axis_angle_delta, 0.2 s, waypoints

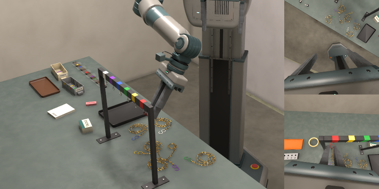R 837 -36 273, 36 -39 -85, -74 -68 0, 17. L 429 110 436, 0 0 -100, 0 -100 0, 128. Camera 2126 477 1112, -81 -34 -48, -36 93 -6

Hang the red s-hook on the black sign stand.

right position: 0.2 0.3 -0.4; rotation: -0.14 -0.67 -0.73 9.5; gripper: 1.2
left position: 0.0 0.0 0.0; rotation: 0.52 -0.85 -0.06 0.1
